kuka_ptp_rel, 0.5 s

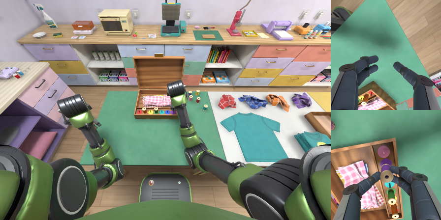R joints -22 21 110 -17 -96 -160, 567 -57 915, -3 0 -100, -100 9 3, 16, tips 0 -17 144, 12 17 146, -12 15 146. L joints 24 9 139 -16 -110 -167, 414 403 962, 0 0 -100, 67 74 0, 33, tips 0 26 145, 12 -25 146, -12 -24 146. Torso joints 538. Base. Head 0 55. Camera 105 1 1533, 57 0 -82, 0 -100 0

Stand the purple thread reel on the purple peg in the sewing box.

R: PTP_REL {A1 0.01, A2 -0.41, A3 -0.32, A4 0.17, A5 0.72, A6 -0.01}
R: GRIP(1.3)
L: GRIP(33.5)
